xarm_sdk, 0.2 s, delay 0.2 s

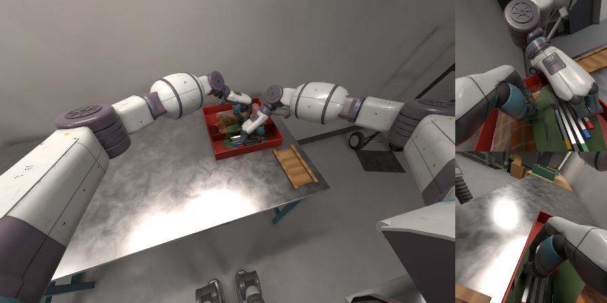R 619 -256 31, -22 0 -98, -3 100 1, 19, tips 22 30 153, 23 86 155, 9 55 93. L 749 -257 89, -13 -15 -98, -14 98 -13, 0, tips 20 -48 151, 25 -66 153, 8 -56 79. Base. Head -14 54. Camera 163 -18 673, 56 -14 -81, -25 -97 0
right.set_servo_cartesian([619.1, -256.4, 31.5, 179.3, -12.6, -178.0])
right.set_gripper_position(138)
right.move_thumb(21.6, 30.5, 153.1)
right.move_index(22.5, 86.0, 155.2)
right.move_middle(8.7, 54.5, 92.8)
left.set_servo_cartesian([749.1, -257.1, 89.3, -172.2, -8.5, -173.2])
left.set_gripper_position(0)
left.move_thumb(19.9, -47.9, 151.5)
left.move_index(25.3, -66.3, 153.3)
left.move_middle(8.5, -55.8, 78.7)
base.move(0.0, 0.0, 0.0)
head.move(-14.3, 54.5)

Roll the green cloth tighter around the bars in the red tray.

right.set_servo_cartesian([617.0, -259.4, 27.8, 178.7, -12.4, -178.5])
right.move_thumb(21.0, 30.2, 152.9)
right.move_index(22.4, 86.2, 155.2)
right.move_middle(8.7, 54.6, 92.4)
left.set_servo_cartesian([749.2, -257.1, 89.4, -172.2, -8.5, -173.2])
left.move_thumb(24.8, -75.5, 139.8)
left.move_index(30.0, -40.7, 141.0)
base.move(0.0, 0.1, 0.0)
head.move(-14.2, 54.5)
